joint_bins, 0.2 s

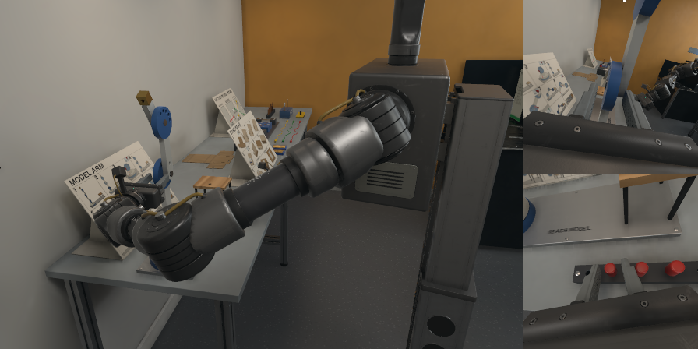R joints 39 49 -78 108 -7 -43 -107, 544 -219 55, 68 27 -68, 38 -93 0, 34. L joints 58 42 -72 72 -9 50 -118, 649 163 293, 21 -98 7, -98 -21 0, 42. Torso joints 825. Base. Camera -5 895 679, 38 -84 -38, -91 -41 -2

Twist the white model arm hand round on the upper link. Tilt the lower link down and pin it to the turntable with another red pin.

128 128 128 128 129 126 129 1 129 127 127 125 128 131 127 4 128 128 128 128
